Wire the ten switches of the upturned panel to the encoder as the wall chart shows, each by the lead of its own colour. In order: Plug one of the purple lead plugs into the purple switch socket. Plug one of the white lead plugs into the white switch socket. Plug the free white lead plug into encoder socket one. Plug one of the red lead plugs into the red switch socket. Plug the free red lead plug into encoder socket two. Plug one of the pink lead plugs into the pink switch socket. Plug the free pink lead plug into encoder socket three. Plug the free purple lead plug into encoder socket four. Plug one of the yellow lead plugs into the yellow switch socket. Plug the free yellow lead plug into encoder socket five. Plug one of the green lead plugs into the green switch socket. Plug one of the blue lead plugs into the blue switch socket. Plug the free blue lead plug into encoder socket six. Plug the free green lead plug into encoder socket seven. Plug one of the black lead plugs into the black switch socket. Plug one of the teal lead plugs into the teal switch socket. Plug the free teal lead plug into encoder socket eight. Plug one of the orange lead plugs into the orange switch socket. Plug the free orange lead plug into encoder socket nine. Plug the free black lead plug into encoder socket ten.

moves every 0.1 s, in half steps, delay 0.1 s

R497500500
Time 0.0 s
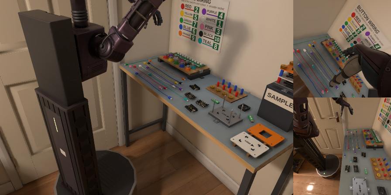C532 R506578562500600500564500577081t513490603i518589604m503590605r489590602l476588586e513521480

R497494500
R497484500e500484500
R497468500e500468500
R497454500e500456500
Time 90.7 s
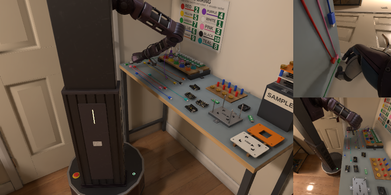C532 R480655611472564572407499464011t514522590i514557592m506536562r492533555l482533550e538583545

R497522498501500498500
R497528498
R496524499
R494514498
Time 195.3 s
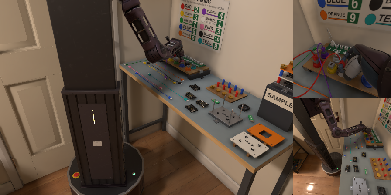C532 R547640609467579552585500553002t515529590i515548591m506537553r492536547l482535543e511599514

R502514501508506489500
R500516500507506490500
R500512500
R501508498
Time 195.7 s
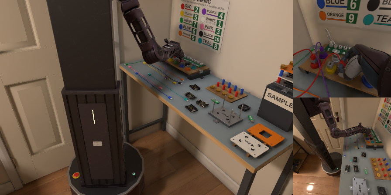C532 R548642609473579556586493550002t515529590i515548591m506537553r492536547l482535543e508601515

R503502495t501516493i504483487
R504500491
R504498491
R504498491
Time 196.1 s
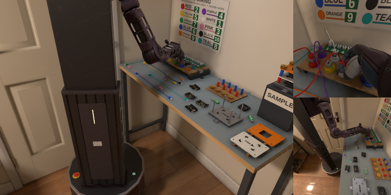C532 R549643608474578556586493550002t515528590i515548591m506537553r492536547l482535543e508601514

R504500491
R504500491
hold
R502498494
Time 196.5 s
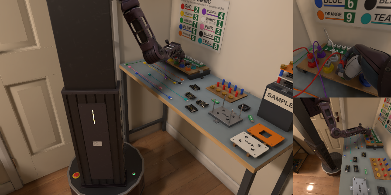C532 R550643608473578556586493550002t517528591i516548591m506537553r492536547l482535543e508600513

R500496497
R500490497
R500484497
R500486497
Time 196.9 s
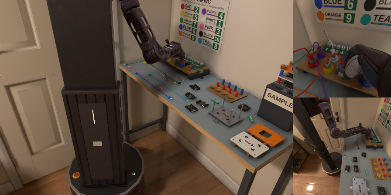C532 R550642608474578556586493550002t517528591i516548591m506537553r492536547l482535543e508600513

hold
hold
hold
Rt500516491
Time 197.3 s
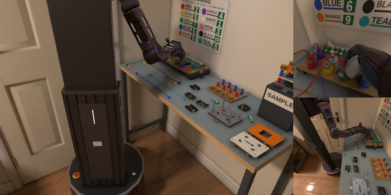C532 R550641607474579556586493550002t516528591i515548591m506537553r492536547l482535543e508600512

hold
hold
R496500502
hold
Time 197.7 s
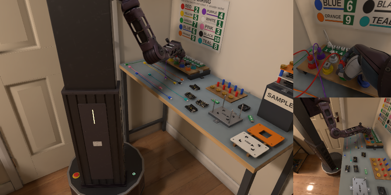C532 R550641607474579556586493550002t516528591i515548591m506537553r492536547l482535543e508600512

hold
hold
R494502505
R491506509
R491510509
